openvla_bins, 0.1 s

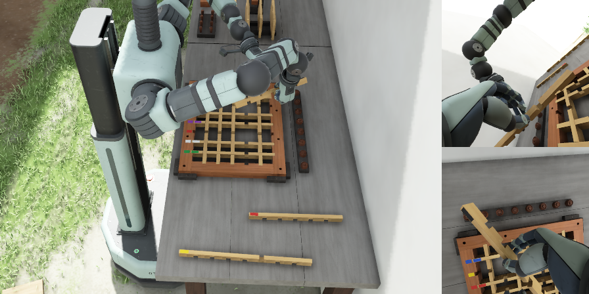R 194 -192 1520, -39 -16 91, 27 92 28, 16, tips 13 25 104, 20 53 106, 5 54 106, -8 36 47. L 139 -220 1500, 27 92 29, -38 -17 91, 26, tips 12 -20 105, 20 -59 106, 5 -58 106, -8 -34 55. Base. Camera 1160, 1 -65 -76

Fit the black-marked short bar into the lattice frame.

128 128 128 128 128 128 1 128 127 129 128 128 128 128 128 128 128 128 128 130 133 130 128 130 128 83 128 128 128 128 128 128 128 128 128 128 128 128 128 128 128
